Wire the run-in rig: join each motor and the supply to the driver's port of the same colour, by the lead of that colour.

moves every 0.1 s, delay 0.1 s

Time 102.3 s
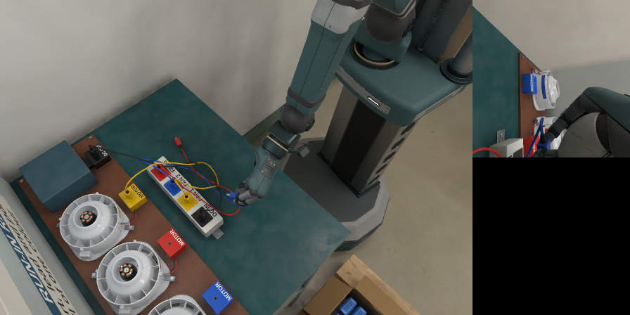C558 R501699345438579495484481403002t515534624i516558625m507545564e557579400

R492489477483516479500t503520493i503481492
R491493477484516479500t503523491i504478490
R491496477484516479500t502526489i505474488
R491497477484517480500t503529487i506472486
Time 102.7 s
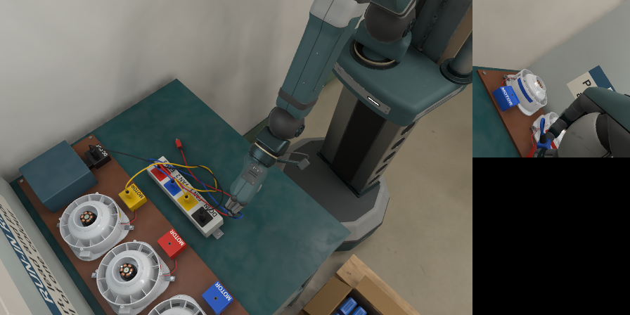C558 R498695333467593484449469420002t516535624i516558625m507545563e558578401

R491499476484517480500t504532485i506469483
R492501476484517480500
R491503476485517480500t505533484
R491505475485517480500
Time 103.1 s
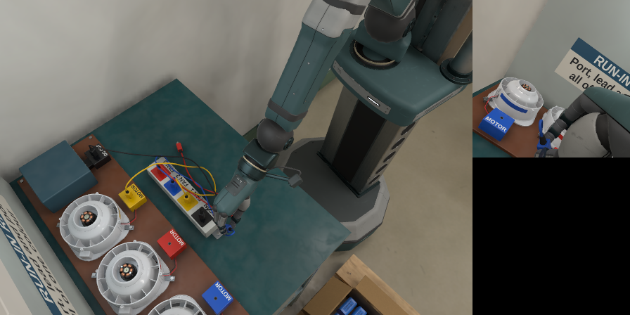C558 R495694324488595470425472441001t514535624i516557625m507545563e556582397

R492506475486516481500
R493507476487515483500
R494506481490511487500
R495505486494508491500
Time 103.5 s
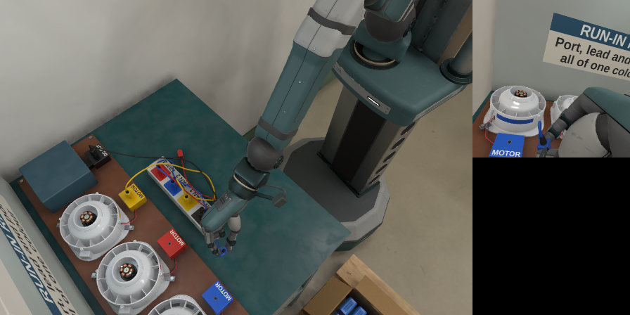C558 R493697312505588452407487466001t513535624i516557625m507545563e552588392

R497503493497504496500t505527489i505474488
R499501498498501499500t504520493i504481492m500501499
Rt503515495i502485494
R500500501500500500500t503516495i500484494
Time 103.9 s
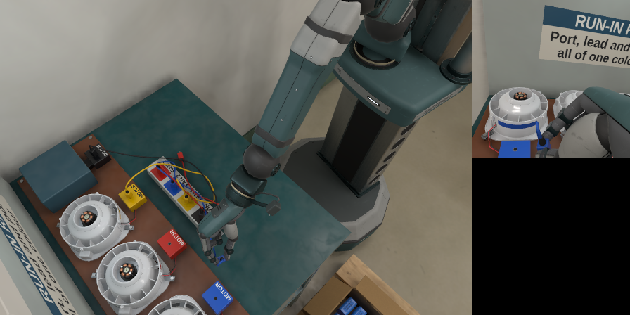C558 R491698308509584446404493474001t513535624i519557625m507545562e551591390

hold
hold
R498501494497502498500
R497504487494505496500
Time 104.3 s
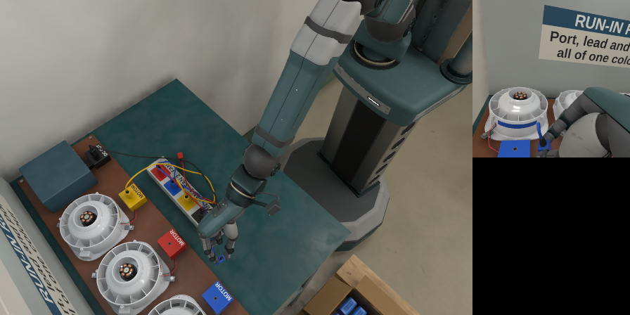C558 R491698308509584446404493474002t512534624i516557625m507546562e551591390

R496507484492507493500
R496508483489509492500
R496509483488509492500t505519494i503483493m500499501
R496512484489509492500
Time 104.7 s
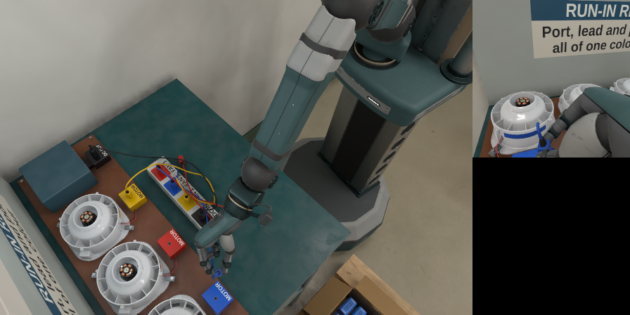C558 R490701300510574434401501486002t512534624i516557625m507546562e549596386

R495514484491507493500t505517495i503484494
R496515484494504495500
R497514489
R498511494
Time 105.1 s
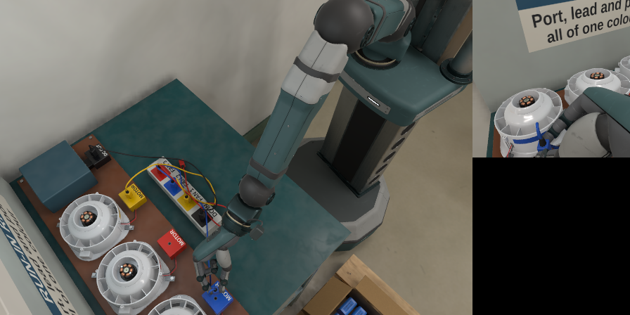C558 R488707293511565425401509494002t512534624i517557625m507545563e547604381

R499506498
hold
hold
R500499500
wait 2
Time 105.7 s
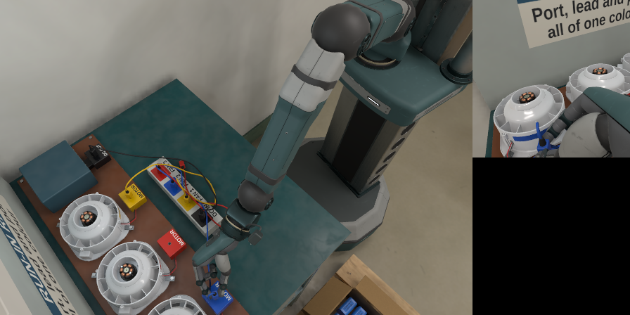C558 R488709292511565425401509494002t512534624i517557625m507545563e546608380

Rm498496501
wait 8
R500502500499500501500
R500503500498500502500
R500504500498499502500
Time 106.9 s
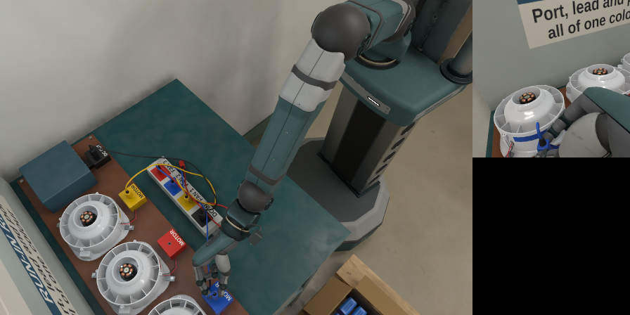C558 R488709292511565425401509493000t512534624i517557625m505541564e546608379

R500505500499499502500
R500505500499500501500
R500505500
R500505500
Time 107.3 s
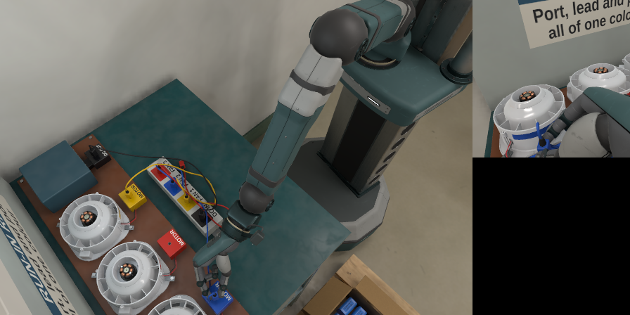C558 R488711292509564424400506493000t512534624i517557625m505541564e546610379

R500505500
hold
hold
hold
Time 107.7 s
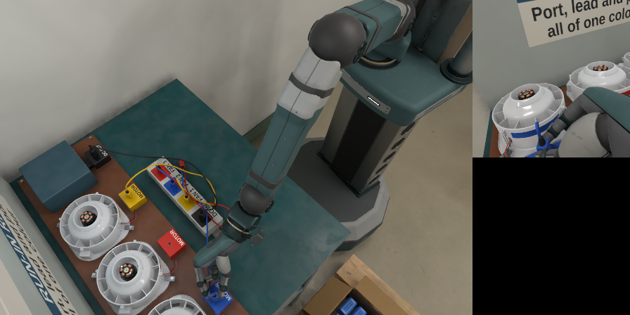C558 R488712292509563423400505493000t513534624i517557625m505541564e545611378

R501505500t502508498i500494498m501503510
R501507501501500498500t503516495i501487495m501503507
R502509501501501497500t504525490i503478490m501503502
R502510501t504531486i505471485m501500497
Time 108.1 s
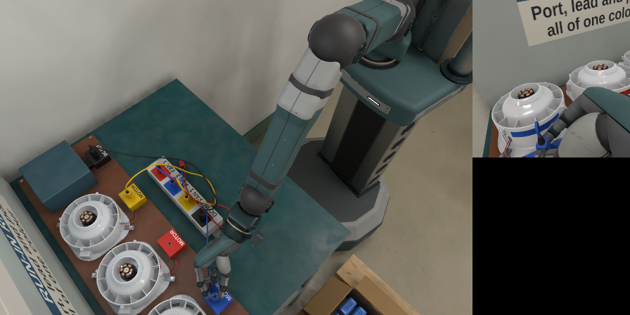C558 R488713292509563423400506493001t514534625i517558625m506542569e545611378

R502510501501501498500t504534484i505469483m500500497
Rt505534483i505467482m500500497
R501508500501500499500t504534483m500500497
Rm500500497
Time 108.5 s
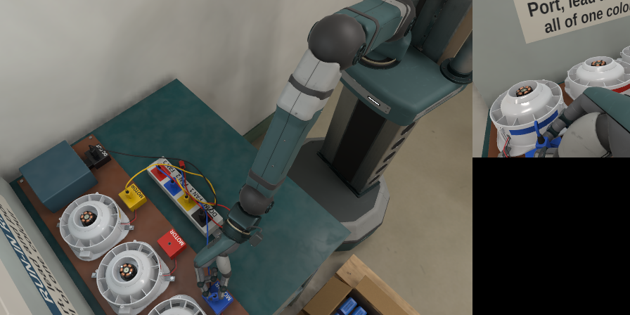C558 R488714292510563423400508494000t515535624i517557625m506544567e545612378

Rm500501498
R502508501
R503510501501500498500
R503512501
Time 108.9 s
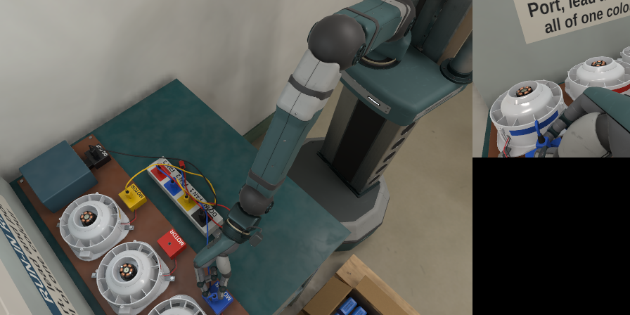C558 R488714292509562422400508494000t515536624i517558625m506544564e545612378

R503512501502500498500m500501499
hold
hold
R503512501
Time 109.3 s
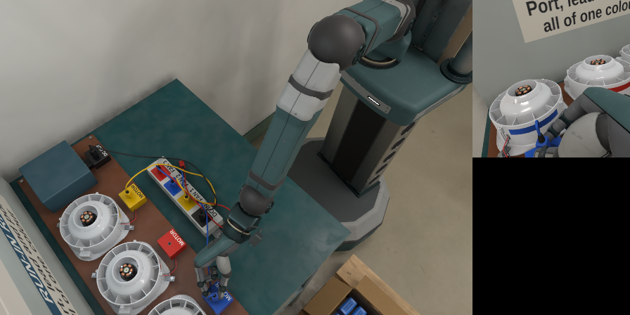C558 R488714292510562422401509495001t516536624i517558626m506545563e545612378

R504514501501500498500
hold
R503513501502500498500
hold
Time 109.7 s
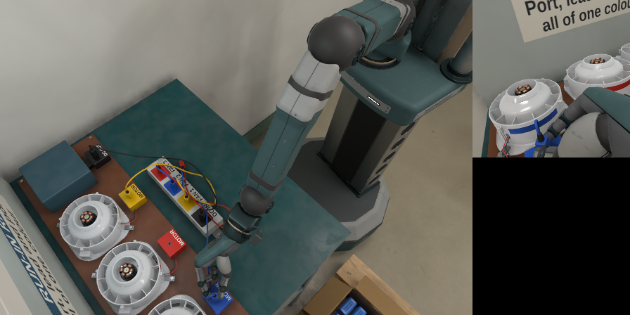C558 R488715292509562422401509495001t517536624i517558626m506546563e545612378

hold
hold
hold
R502505501
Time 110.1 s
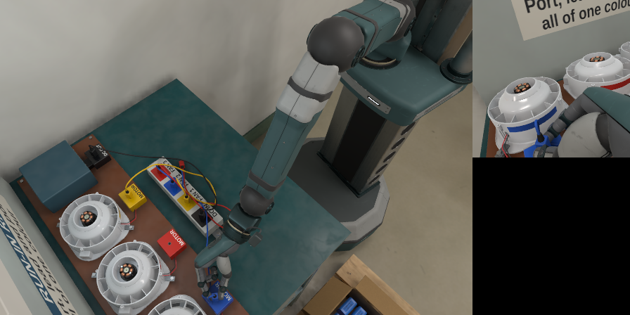C558 R488716292510562422401509495001t517536624i517558626m506546563e545613378

R501502501
R501502500
hold
hold
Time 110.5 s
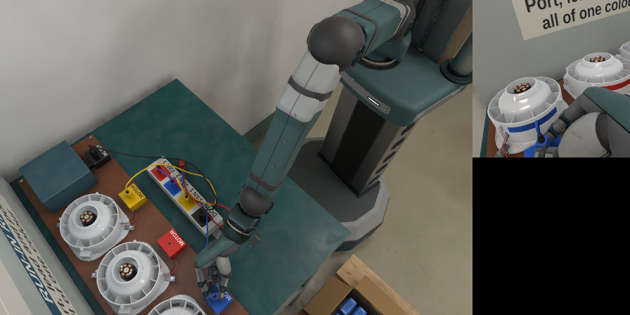C558 R488715292510563423401510495001t516536624i516558626m506545563e545612378

R501501500t503530487i505470485m500499501
R500500500t501511495i502488494m500498503
Rt500490500i500510499m500499508
R500498500t499482501i498518500m500499509
R500489505t499480500i498520500
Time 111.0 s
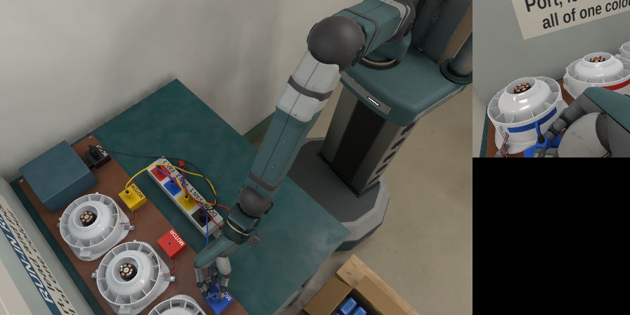C558 R488715292510563423401510495003t516534624i517560625m507544567e545612378

R499478511500501500500t500488500i499516500
R498465518500502500500t500496500m500500502
R497455526501503500500i500499500
R495454538503503501500t500501500i500496500
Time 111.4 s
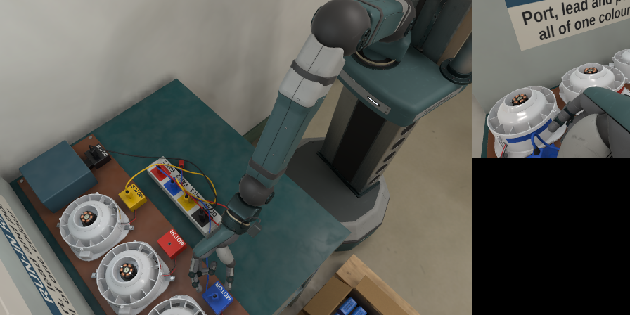C558 R488709295509563423401510497030t515517624i515580625m506543573e547604382

R493458548506502503500
R491467556509501504500i500498500
R490476560512500505500
R489484562514499505500
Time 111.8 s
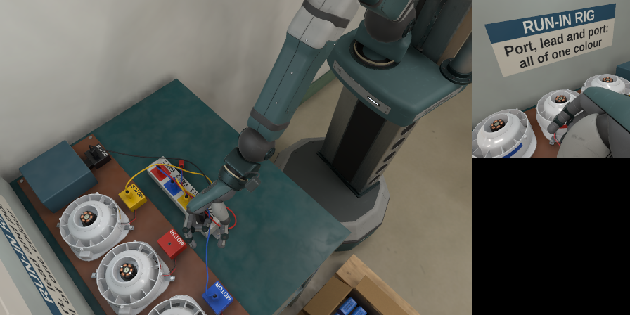C558 R484688317503569428400506501028t515517624i515577625m507543574e551585397

R488490564516498505500
R488496565516498505500
R487500565517497505500
R486504564517497504500
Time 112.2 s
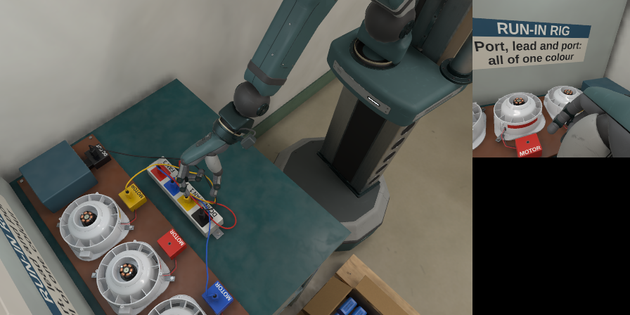C558 R480684341499582442400499500027t515517624i515576625m507543574e555575410

R485508564517497502500
R485512565517497501500
R484515564516497501500
R485519560515497500500
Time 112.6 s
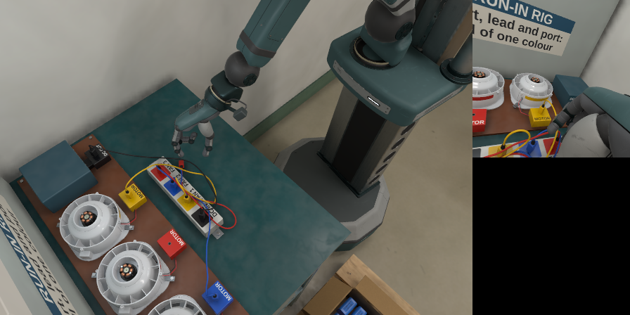C558 R473687372497594466400494494027t515517624i515576625m507543574e554573420

R485522556514497499500
R486522546511498499500
R488522535507499499500
R491519523504500500500
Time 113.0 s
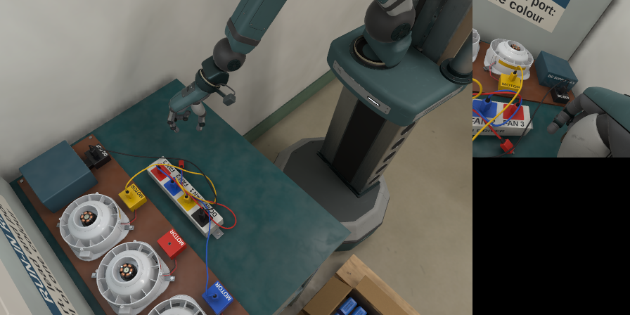C558 R467696396498599485401497489027t515517624i515576625m507543574e547575425

R494515513501501500500
R497508507
hold
R500500501
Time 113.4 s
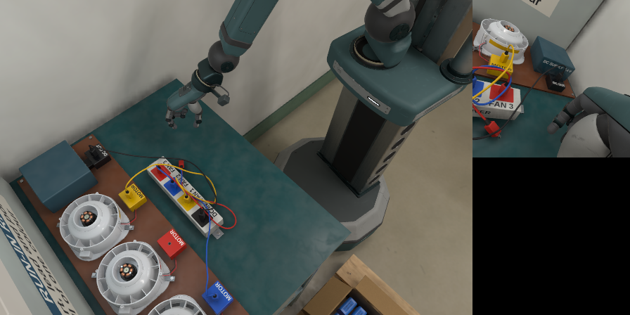C558 R464703402499599489401497490027t515517624i515576625m507543574e542579426

R500500500500500500500
R500501499t500505500i500495500
R499503492497501503500t500511500i500489500
R498507483494502505500t500508500i500492500
R497512474493501506500t501508499i501493499m500500499
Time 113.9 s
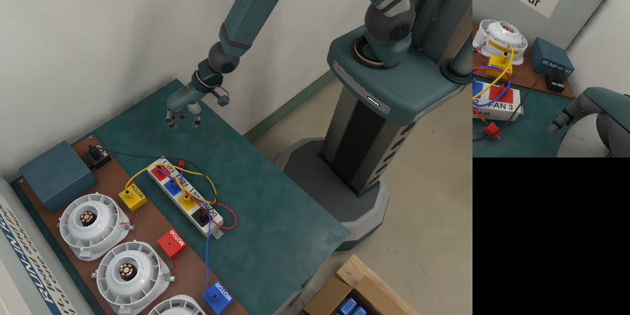C558 R464703401497599487401495491020t515522624i515572625m507543574e541580426

R496516468492501506500t500502500i500497500m499500500
R496519467492500505500t500505499i500495499
R496521470494499504500t501517495i502483495m500500497
R497521478497498502500t500503500i500498500m500501500
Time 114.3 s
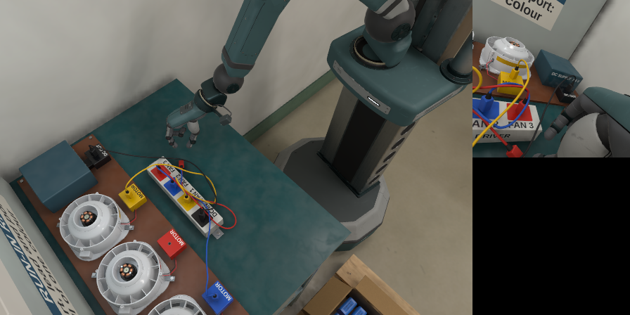C558 R462710388489596476401487493010t515529624i515565625m506543574e536586420

R498519486t501512497i502489497m500500498
R499516494499499501500t499491503i498509503m500500502
R500515498
R500513500500500500500
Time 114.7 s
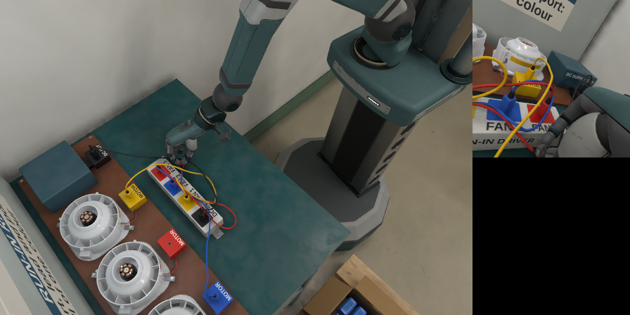C558 R461717381488596473402485491000t516539622i517555622m506543572e531594415

R500510501
R500507502
R499507504500501500500
R498505506i500503501
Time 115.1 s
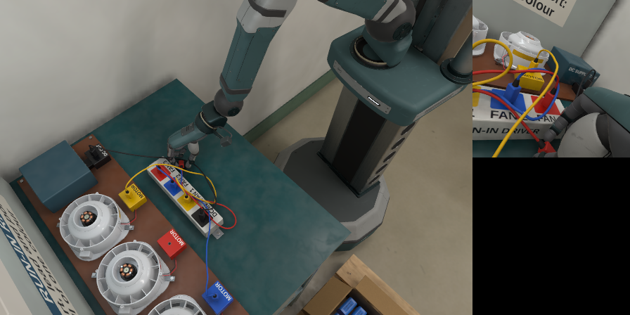C558 R461723382487595473402484492009t515529625i515563625m506543574e528597414

R499502507500502500500
R499501509i500501500
R498501510500502500500
R499501507
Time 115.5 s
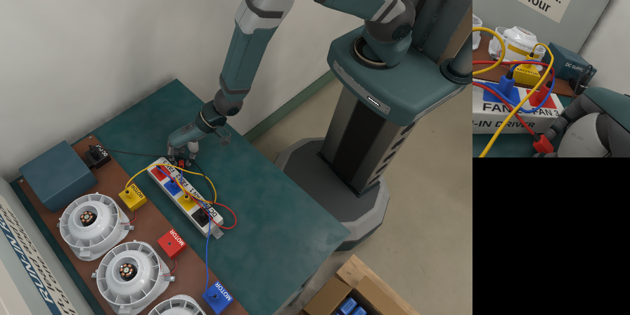C558 R460724385486595473401484494010t515529625i515565626m506544574e527598415

R500500503
hold
hold
hold
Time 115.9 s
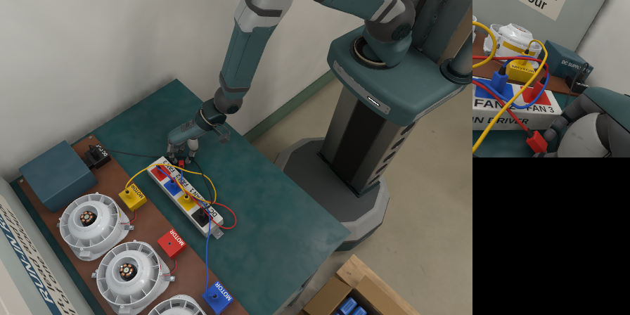C558 R460724386486595473401484495010t515529625i515565625m506544574e527598416

hold
R500499496500499500500t500505500i500495500
R500499493
R500499493500499500500t500505500i501495500
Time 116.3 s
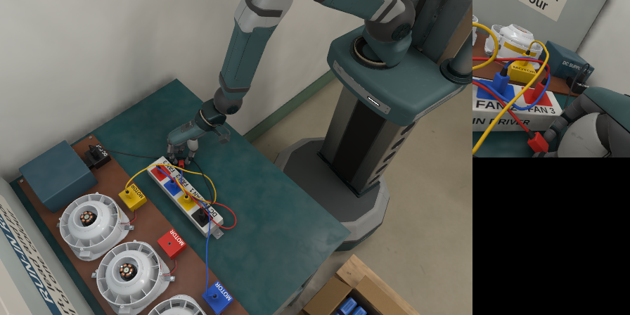C558 R460724386486595473401484495009t515530625i515564625m506543574e527598416

R500499494500499500500t500505500i501495500
Rt500503499i500496499
Rt501509497i501491497m500500498
Rt501514494i502486494m500500497
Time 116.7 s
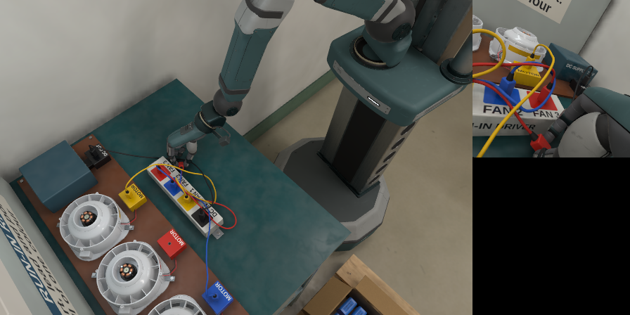C558 R460724384487595473401484493003t515534625i516560626m506543574e527598415

Rt501516494i502486494m500500497
Ri502485495m500500497
R501499500m500500497
R501494499m500500497
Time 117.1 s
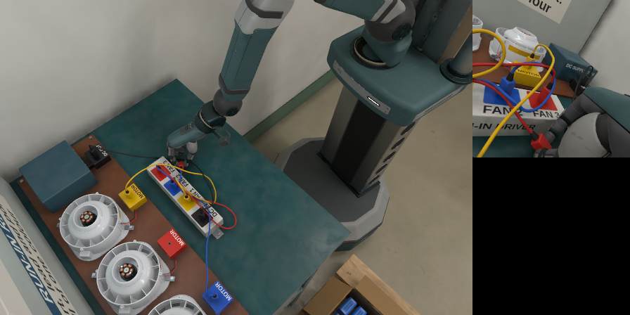C558 R460724384487595473401484493001t515535624i516558625m506544570e527598415

R501489499i503485494m500500497
R502486499
R502484499t502516495m500500497
R501485499500499500500
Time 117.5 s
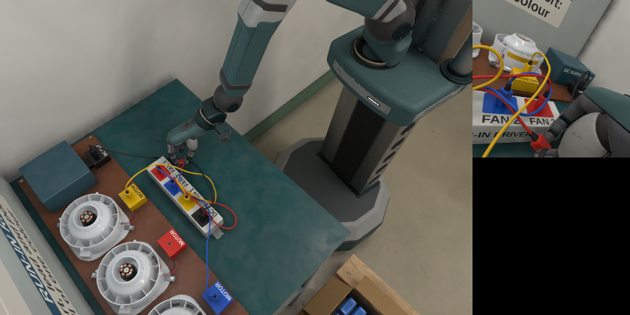C558 R461720383487595473401484493001t515535624i516558625m506544567e530595416

R501488499m500500497
R501494499
hold
R500500500m500501498
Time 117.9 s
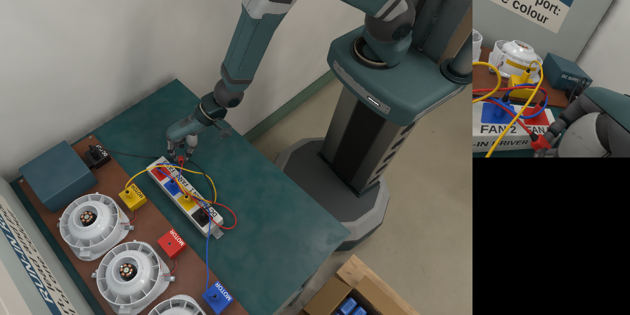C558 R461715383487595473402484492001t515535624i517558625m506544564e532591416

hold
R500500502500500500500
R501500507501501500500
R501499513502500500500
R501499517507496501500
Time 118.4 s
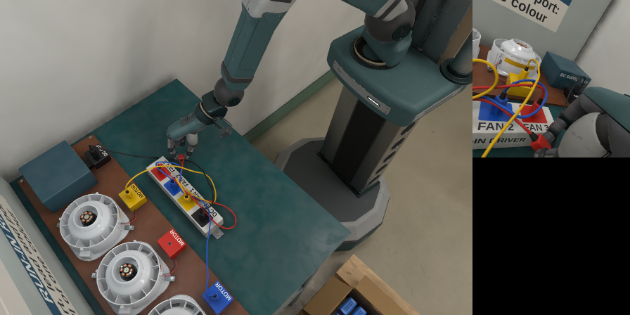C558 R461715385487596474402484493002t515535624i517558625m506545562e533591417

R501500518512492501500
R501501517516488501500
R501503516518485502500
R501504515519483502500
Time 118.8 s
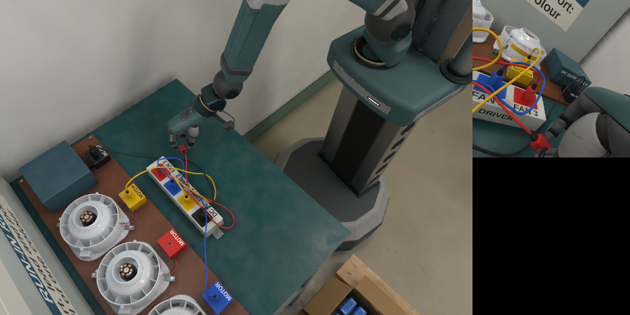C558 R462715393487599491404485476002t515535624i517558625m506545562e533589420

R501505514519483501500
R502507513518483501500
R502510513517483501500t503516495
R501512514514487500500
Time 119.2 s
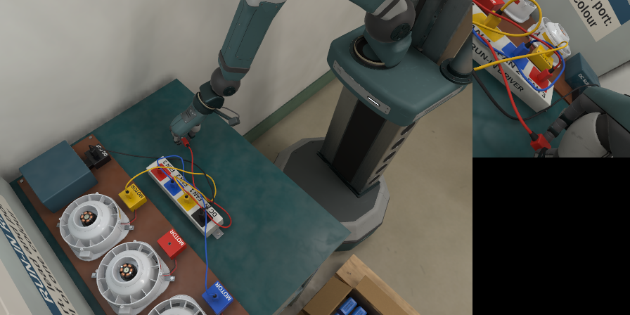C558 R462718400483597515414493449002t515535624i517558625m506545562e533589421

R501514513510491500500
R501514510
R501512506
R500506503
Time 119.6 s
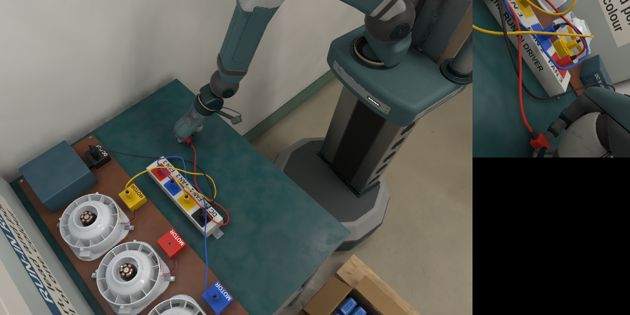C558 R463724405481595525421500439002t517535624i517558625m506545562e530592422

R500502501500500500500
hold
hold
R500500499505493504500t501512496i501489496
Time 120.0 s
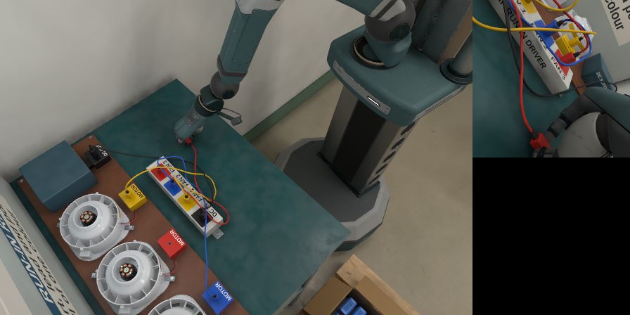C558 R463725405481595525421500439002t517535624i517558625m506545562e529593422

R501501497510486509500t500509497i500492497
R502502496512482513500t500507498i500494498
R501503495513481515500t500506498i501495498m500500501
R501504495514482517500t500505499i501495499m500500502
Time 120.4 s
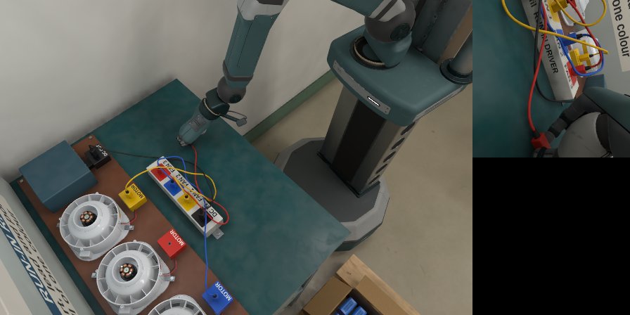C558 R462725405465588531432499426002t517534624i516559625m506545562e528594421

R502504496513484518500t500504499i501496499m500499503
R502504497511487518500i500496499m500499503
R501504497510489517500t500504499m500499503
R500503497506494511500t500503499m500500503
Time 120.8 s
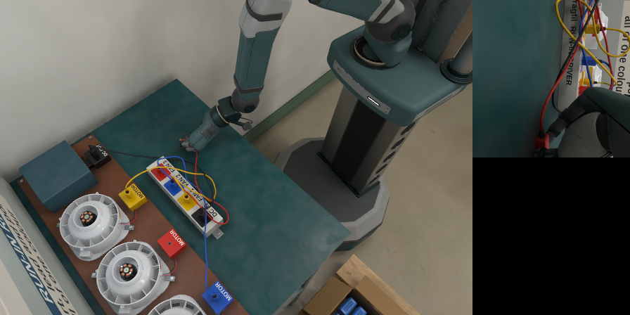C558 R462725403433566535454500411002t516534624i516560625m507544566e525600417

R500502499
R500501500500500501500i500497499m500500502
hold
hold
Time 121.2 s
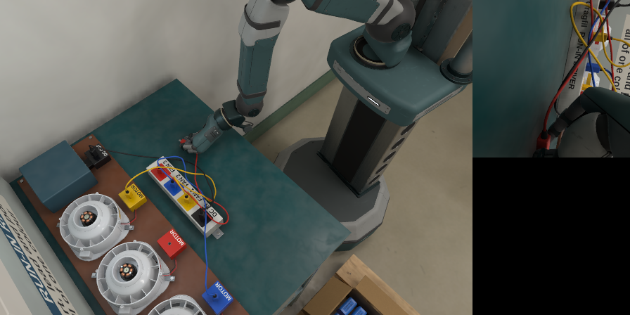C558 R462726403428560534457500410003t516534624i516560625m507544568e523604416

Rt500506499i501494499m500500501
Rt502516495i503484495
Rt503527489i505473488m500500499
R499499499t504533484i506468483m500500497
R500491499i506468482
R500481498t504533484i506467482m500500497
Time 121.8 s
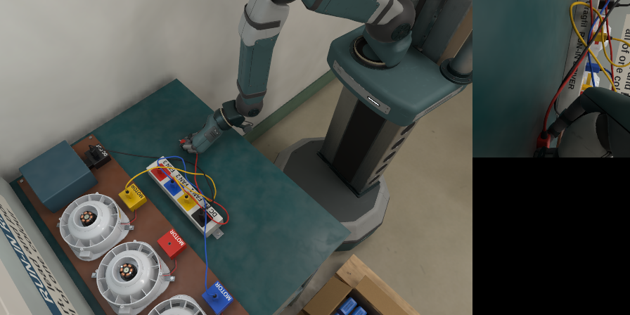C558 R462725402428560534457500410000t516536624i516558625m507544567e523604416

R500468495499499500500m500500497
R499459491498499499500
R498456485492502496500
R498458480486506493500m500501498
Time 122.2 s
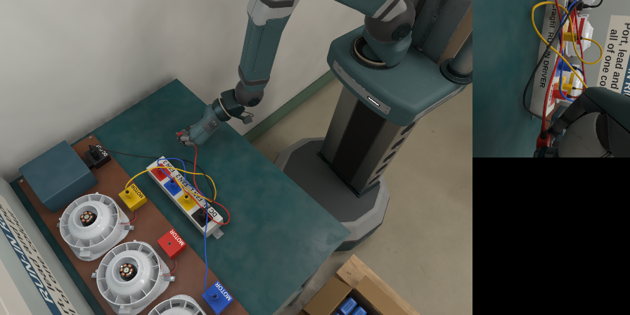C558 R461711399428562532458498409000t516536624i516558625m507544564e531593418

R498463476481509491500
R497470474478511489500
R496476472477512488500
R496481472477513487500
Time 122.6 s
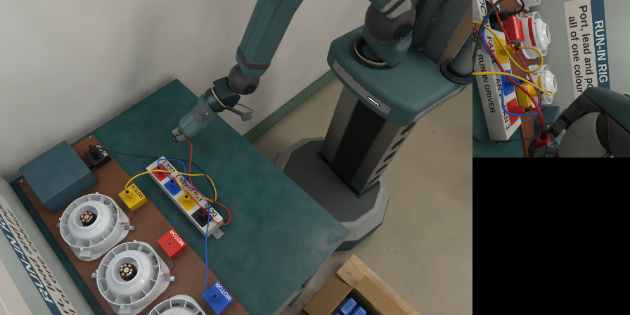C558 R461696388443580520444480420001t515536624i516558625m507545563e542581419

R497485472477513487500
R497488472477514487500
R497490472477514487500
R497493471477514487500
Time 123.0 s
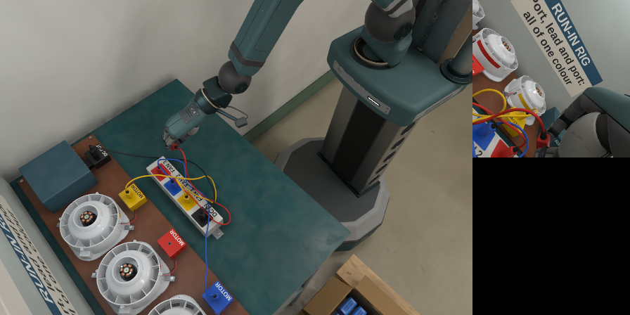C558 R460691376463593500424469443001t515536624i516558625m507545563e546578417

R497495471477514487500
R497497471478515486500
R498500470478515486500
R498502468478515486500
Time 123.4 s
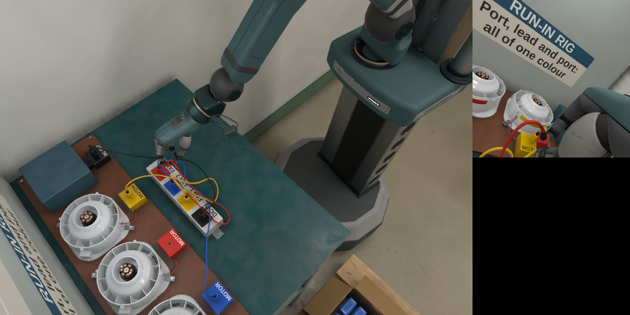C558 R460689362480594474408473472000t515536624i516558625m507545563e546580414

R497505466479514486500
R498507466481514486500
R498509466483512487500
R498511467486510489500
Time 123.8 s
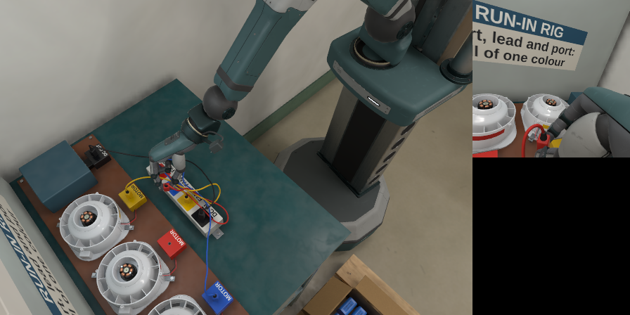C558 R459691348490587452401487496000t514536624i516558625m507545563e543585408

R499511473490506493500
R499508481495502496500
R500504490t507533484
R500501497499500500500
